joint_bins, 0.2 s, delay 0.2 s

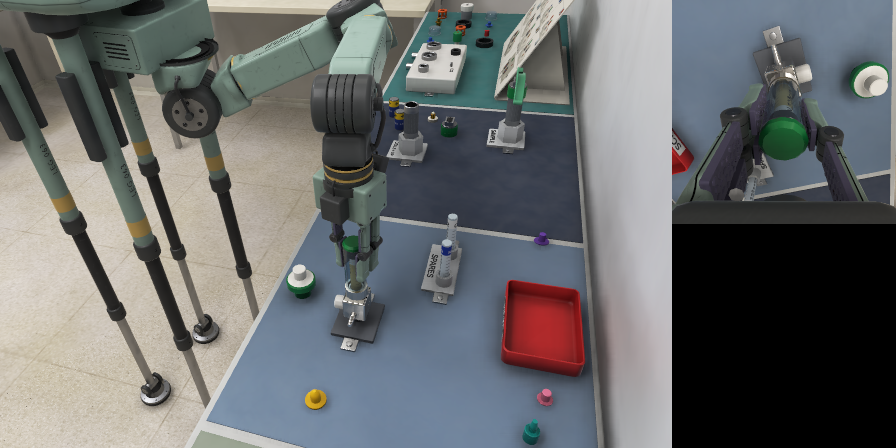R joints -25 113 85 98 67 92 -156, 670 -227 137, 0 0 -100, -99 15 0, 30. Torso joints 619. Camera 923 -732 654, -38 68 -62, 90 43 -7

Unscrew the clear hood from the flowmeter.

128 128 128 128 128 128 128 96 128
